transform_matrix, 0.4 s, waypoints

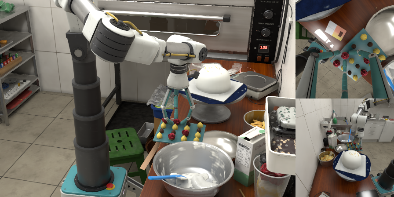R 409 -213 886, 0 0 -100, 15 -99 0, 34, tips 0 -24 200, 20 12 199, -20 12 200. Base. Camera 475 -1476 1628, -12 88 -46, 99 13 -1
matrix: 0.989 0.146 -0.003 0.409 0.146 -0.989 0.001 -0.213 -0.003 -0.001 -1.000 0.886; gripper: 0.034; thumb: 0.000 -0.024 0.200; index: 0.020 0.012 0.199; middle: -0.020 0.012 0.200
base: 0.000 0.000 0.000

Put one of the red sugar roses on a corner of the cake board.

gripper: 0.021; thumb: 0.000 -0.015 0.200; index: 0.014 0.008 0.199; middle: -0.014 0.008 0.200
